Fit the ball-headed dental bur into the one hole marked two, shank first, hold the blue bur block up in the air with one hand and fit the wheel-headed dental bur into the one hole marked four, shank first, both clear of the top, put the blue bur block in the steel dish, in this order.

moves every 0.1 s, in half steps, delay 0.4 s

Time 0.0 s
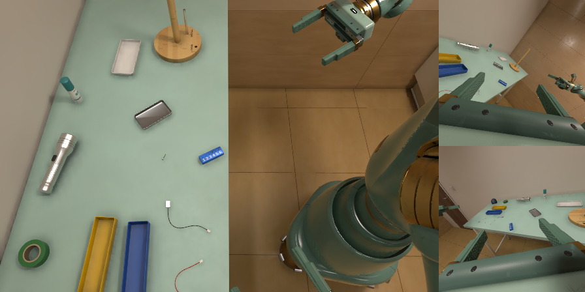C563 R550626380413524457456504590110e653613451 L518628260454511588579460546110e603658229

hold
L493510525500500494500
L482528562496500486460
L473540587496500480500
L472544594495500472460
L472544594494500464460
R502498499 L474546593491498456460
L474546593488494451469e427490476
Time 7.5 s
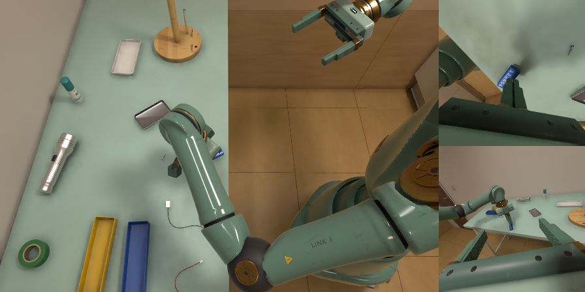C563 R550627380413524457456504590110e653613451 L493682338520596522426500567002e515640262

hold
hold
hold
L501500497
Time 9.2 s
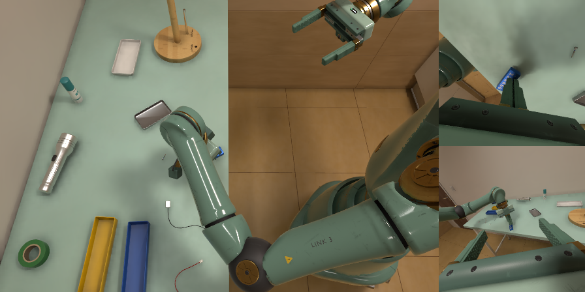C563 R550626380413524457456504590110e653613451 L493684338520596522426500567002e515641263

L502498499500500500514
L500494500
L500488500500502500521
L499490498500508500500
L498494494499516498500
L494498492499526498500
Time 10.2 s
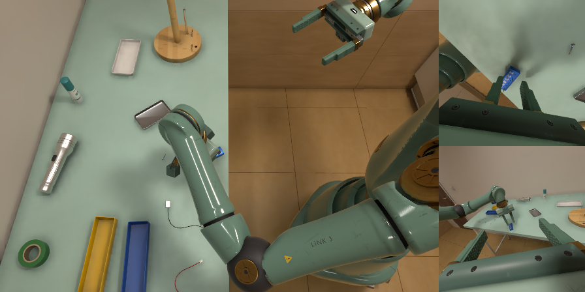C563 R550626380413524457456504590110e653613451 L493682338521596521430500572037e514639263

hold
hold
L500498500
L500500500
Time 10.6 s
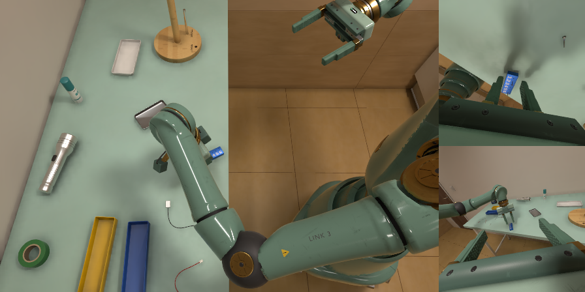C563 R550627380413524457456504590110e653613451 L491683336527595515453500588037e512635265

L500504500
L500510500498500501500
L500514500
L500516500
L502514499
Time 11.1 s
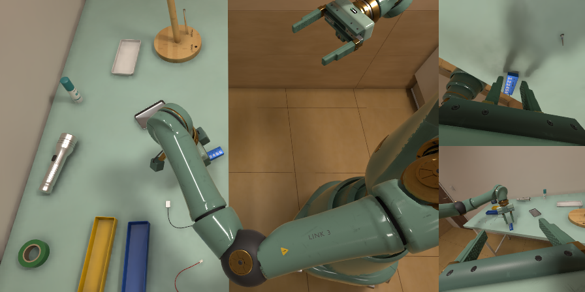C563 R550627380413524457456504590110e653613451 L491683336528595514454500589037e512635265

L502510499
hold
hold
L500498500501500502464
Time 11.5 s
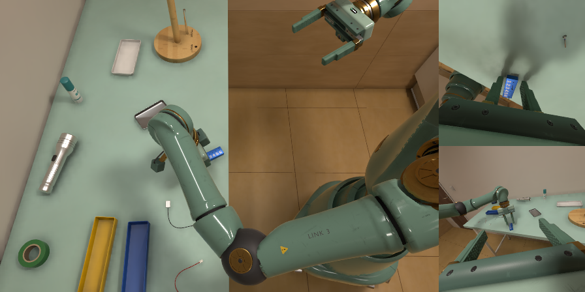C563 R550627380413524457456504590110e653613451 L491686336527595513455501589037e512637266

hold
hold
hold
hold
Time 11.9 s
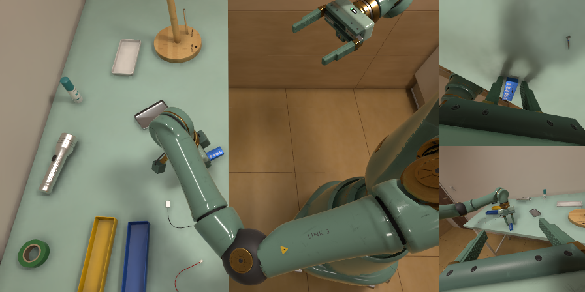C563 R550627380413524457456504590110e653613451 L491687336527595513454501589031e512637266

hold
R470518475501502502485 L502480499
R441538451501502502460 L502458499
R425548438501504502460 L499438503
R426548442502504504466 L500426506499502498500
R428548441502504504500 L503412512500504500500
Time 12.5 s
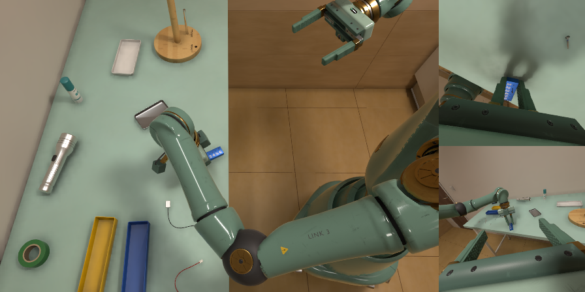C563 R550627380413524457457504590110e650615450 L491687336527595514454500589023e512636265

R429548443502506504500 L504408514500506500500e482462520
R427548439 L502414514500508500500
R428548441501504502500 L500428515500508500500
R426548442501504502500 L501442517500508500500
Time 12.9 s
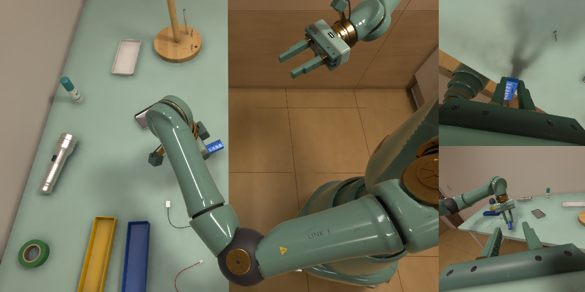C563 R534637368412523459458502591036e631629441 L490673337527595513455500589023e509629266

R432544446502506504500 L502458516500506500500
R459528463 L502478510
hold
R499500498
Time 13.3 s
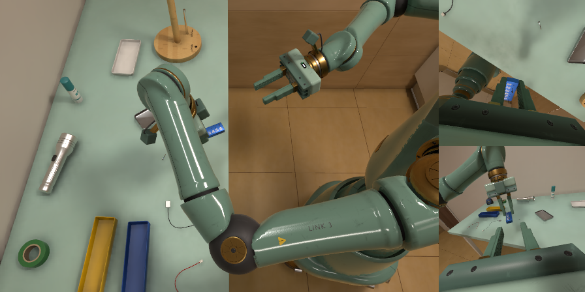C563 R519647356410522461461501592036e617640427 L490656340527596512460500592023e506622271

hold
L500498500
R497500499
R485500495
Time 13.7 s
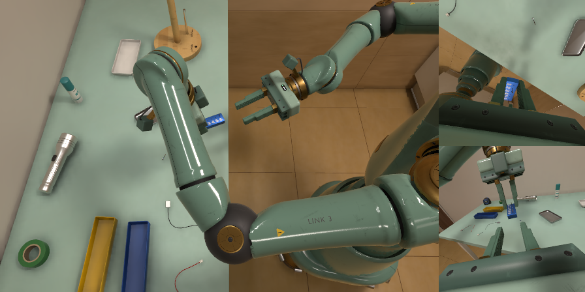C563 R511652350409521463463500593036e613644421 L491653342527596511462500593023e506620272

R471498493501498502500
R463500489
R465500489501498502500
R471502488501500502500
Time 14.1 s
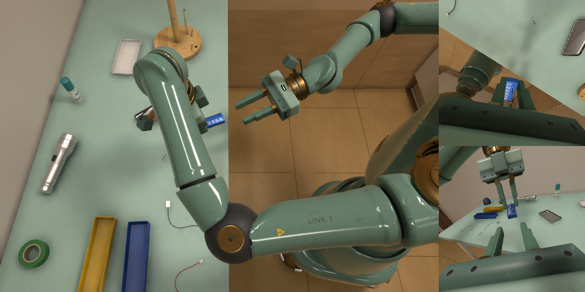C563 R511652350409521464463500593036e612643421 L491652342527596511462500593023e506620272

R476502490
R478504489e486504478
R479504491e487504479
R487502495
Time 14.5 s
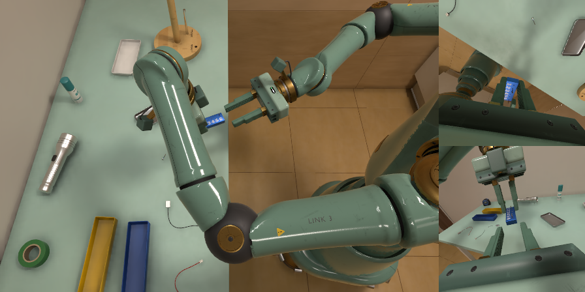C563 R503652348409520462462499592036e607642416 L491652342527596511462500593023e506620272

hold
hold
R502498499500500500464
hold
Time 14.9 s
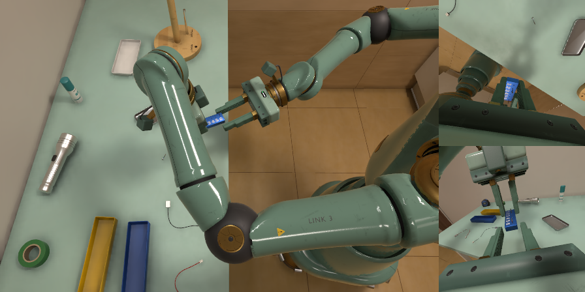C563 R498653346409520463462499592036e604642412 L491653342527596511462500593023e506620272

hold
hold
hold
hold
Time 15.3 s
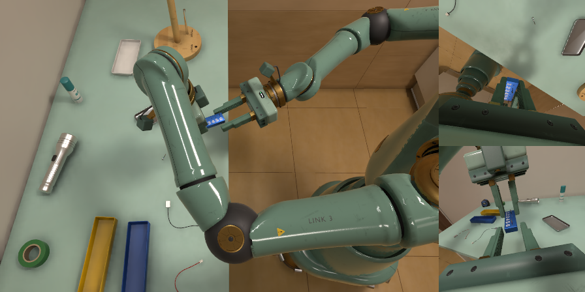C563 R498653346409520463462499592023e604642412 L491652342527596511462500593023e506620272

hold
L502498499500500500513
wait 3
L497498499
L487484495
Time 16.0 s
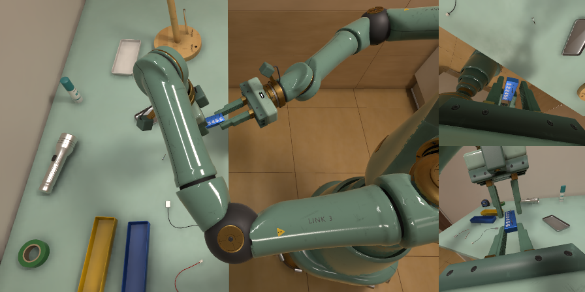C563 R498653346409520463462499592023e604642412 L491652342527596511462500593036e506620272

L476472488500504500500
L470476486502512504500
L472488490505524507500
L474504494506542510500
L476518495509554511494
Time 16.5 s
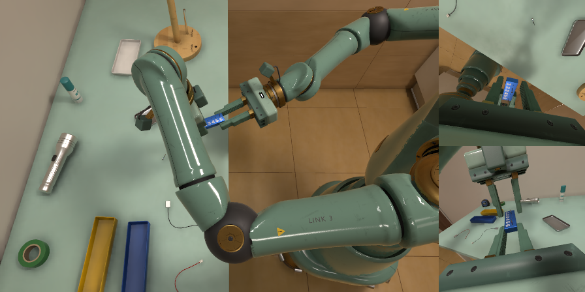C563 R498653346409520463462499592023e604642412 L489650341527596511462500593036e505617273

L480526498510562513500
L481528497508564514491
L480528498508564514500
L480528498507564512500
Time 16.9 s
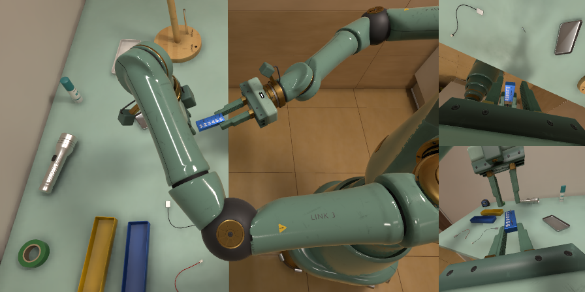C563 R498653346409520463462499592023e604642412 L483649339524597509485495599036e504614273

L480528498507564512500
L480528498505566513500
L479528496505566511500
L480528498505566511500
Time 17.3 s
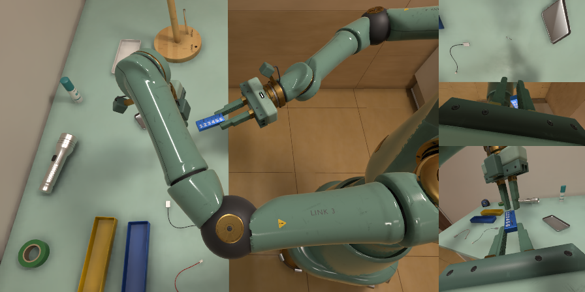C563 R498653346409520463462499592023e604642412 L478656339519598506531488594022e504614274

L481528497502564510500
L481528497502566510500
L480526498499566509500
L480528498499566509500
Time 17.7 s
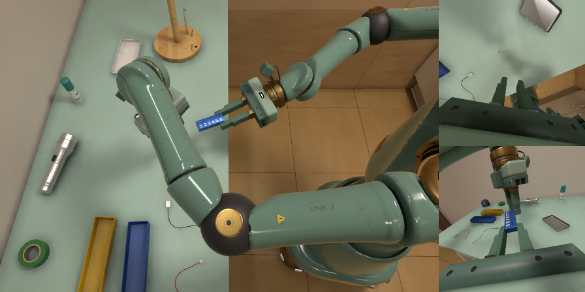C563 R498653346409520463462499592023e604642412 L474662338513599503572488569022e504613275

L480526498499566507500
L480528498499566507500
L480526498497566508500
L480528498497564508500
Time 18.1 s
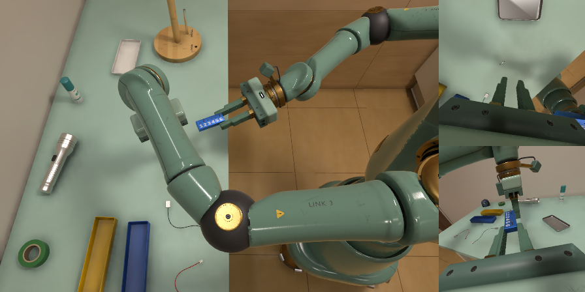C563 R498653346409520463462499592023e604642412 L469668338507600499596493528022e504614277

L482528499496556506500
L486534497495544504500
L493536499499526503500
L497538499
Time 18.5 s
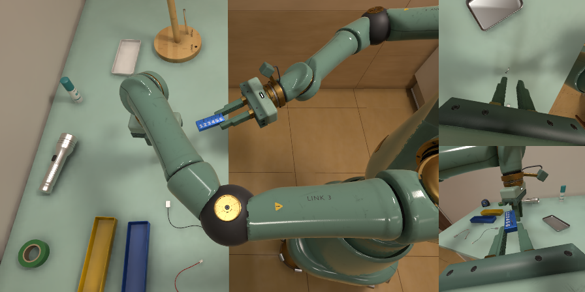C563 R498653346409520463462499592023e604642412 L465674338501600497598498480022e504614279

L500524500500502500500
hold
hold
hold
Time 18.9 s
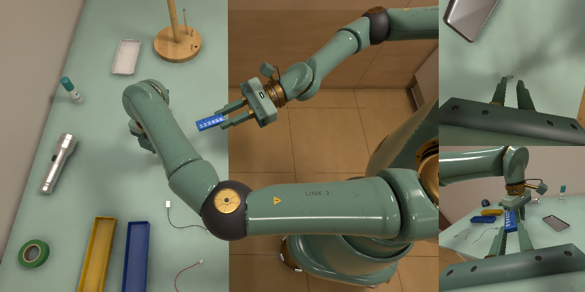C563 R498653346409520463462499592023e604642412 L462681337498600495589500455022e504616280

L501500497500498500496
L501504497500492500500
L503506497501484502500
L504508498501484502500
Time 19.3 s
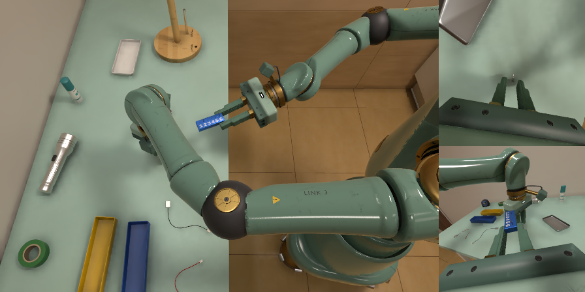C563 R498653346409520463462499592023e604642412 L462684338498600495589500454022e505617281

L501508497500488500500
L501506497500492500500
L501504497500496500497
L500504496
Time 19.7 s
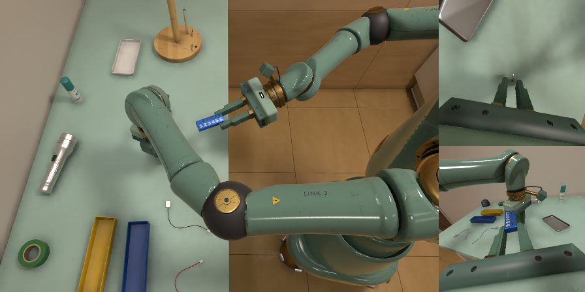C563 R498653346409520463462499592023e604642412 L462685337498600495591500459018e505618280

L500504496
L500504496
L501504497
L501504497
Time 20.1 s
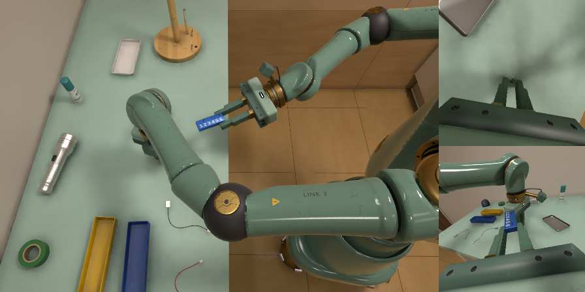C563 R498653346409520463462499592023e604642412 L462687337498600495594500465015e505619280

L501504497
L500504496
L500506496
L500498500
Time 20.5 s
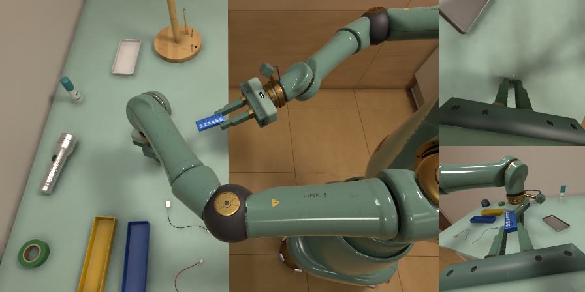C563 R498653346409520463462499592023e604642412 L462688336498600495594500465015e505620280

hold
hold
hold
hold
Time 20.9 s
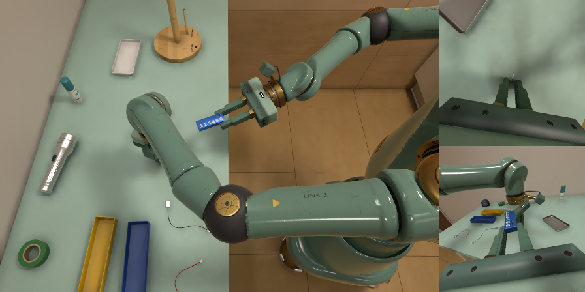C563 R498653346409520463462499592023e604642412 L462688336498600495594500465014e505620280

hold
L501500502500500500495
L501498502500500500494
hold
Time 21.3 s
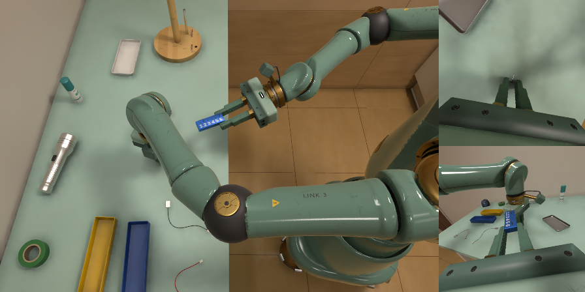C563 R498653346409520463462499592023e604642412 L462688336498600495594500465015e505620280

hold
L502500499500500500493
hold
hold
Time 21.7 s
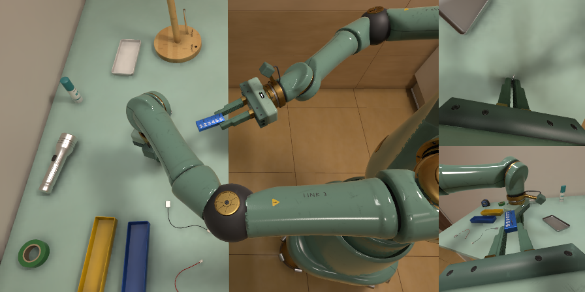C563 R498653346409520463462499592023e604642412 L462688336498600495594500465007e505620280

hold
L502468499
L506438498504494500500
L512426493511480500500
L521432487516464498500
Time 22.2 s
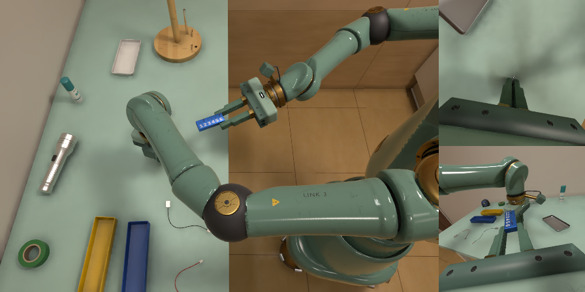C563 R498653346409520463462499592023e604642412 L462688336498600495594500465004e505620280

L526438485524448496500
L530442483530438494500
L530448483530436490500
L529454486530436488500
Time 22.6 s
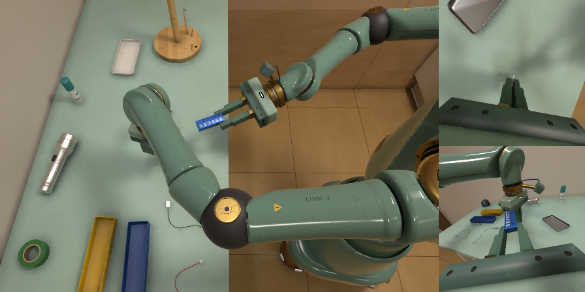C563 R498653346409520463462499592023e604642412 L464677335498600499597502474004e505614273

L527460491531436485500
L525460492532438483500
L526464494532440478500
L524466496531440474500
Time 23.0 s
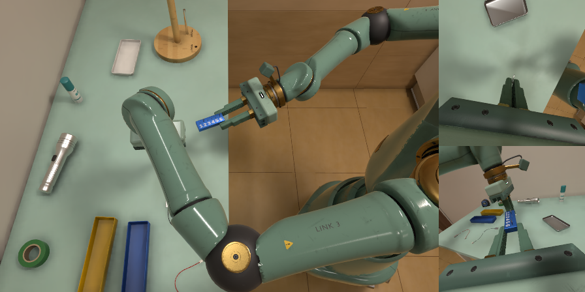C563 R498653346409520463462499592023e604642412 L469666332499599516599499512004e507614261

L523468497531440470500
L523470499531442470500
L523472499532446467500
L524474501530448464500
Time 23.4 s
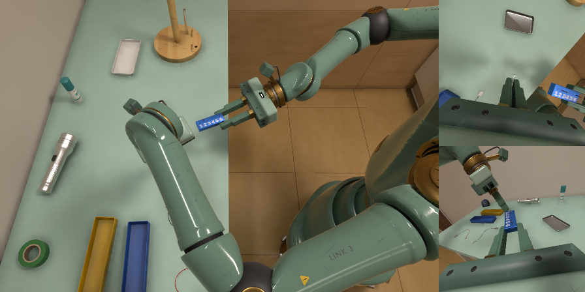C563 R498653346409520463462499592023e604642412 L475657330499592539579477556004e513614245

L522476502531448459500
L521478504530450457500
L521478504531454455500
L521478504531456455500
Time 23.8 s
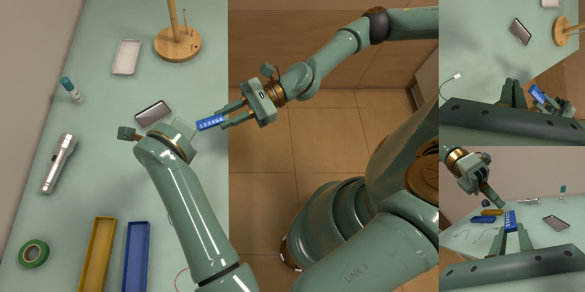C563 R498653346409520463462499592023e604642412 L479651330500582557542448574004e519611236

L521480504530458453500
L521484504529460449500
L522486506530464447500
L523486508531468444500
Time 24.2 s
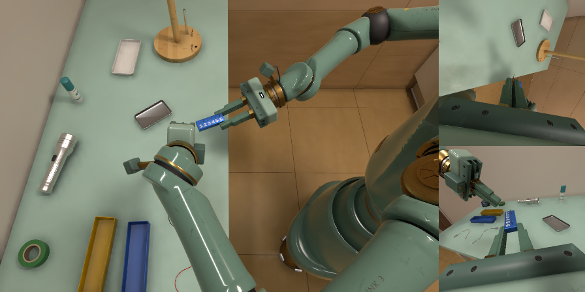C563 R498653346409520463462499592023e604642412 L483647331501570571501429570004e523608230

L521486509528470443500
L521488509528472443500
L521490509529474440500
L521490509530478438500
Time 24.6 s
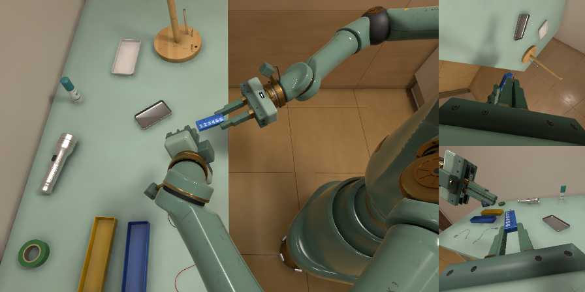C563 R498653346409520463462499592023e604642412 L488643332500552586450426545004e528602225

L522492511530484438500
L521492513529486438500
L518494516527488441500
L516496517525490446500
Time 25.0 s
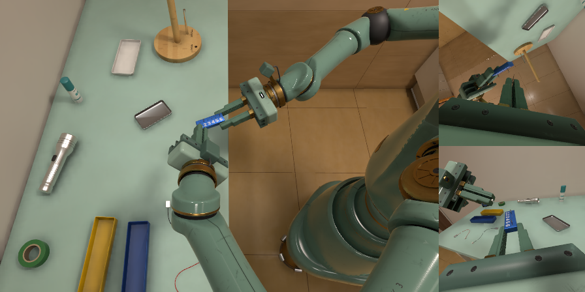C563 R498653346409520463462499592023e604642412 L492641334501533594416449518004e530601223

L512502523518492460500
L509508531512494476500
L505512539506498489500
L501514539
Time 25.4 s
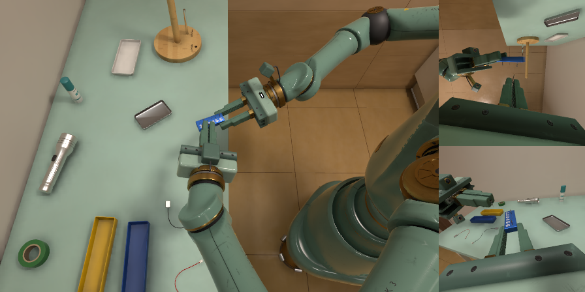C563 R498653346409520463462499592023e604642412 L495640336501516599401484504004e529603224

L500510526
hold
L502498499
hold
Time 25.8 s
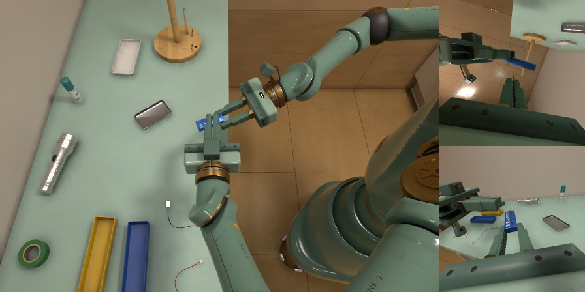C563 R498653346409520463462499592023e604642412 L497642343500506600400505499004e525609228

hold
L498504501
L498508501501500502500
L500508500
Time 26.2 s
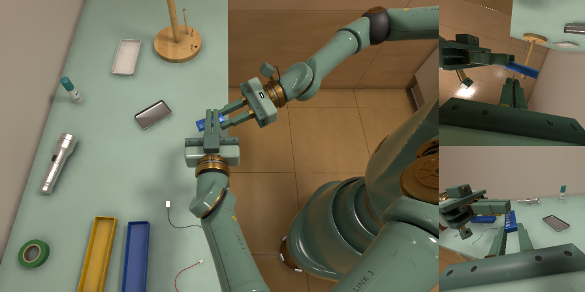C563 R498653346409520463462499592023e604642412 L497643345500506600400505499004e524610229

L500506500
hold
hold
hold
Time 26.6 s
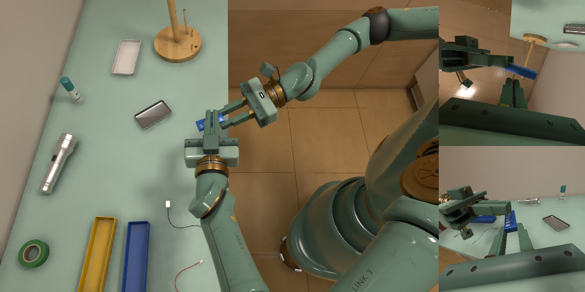C563 R498653346409520463462499592023e604642412 L496644346500506600400504499004e524611230

L502500499504500500500
L502500499510500502500
L502500499512500502500
L501500497512500502500
hold
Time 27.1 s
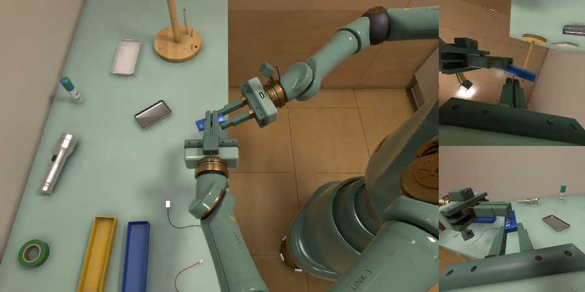C563 R498653346409520463462499592023e604642412 L496645346499506600400504499004e524611230

hold
hold
hold
L500502500
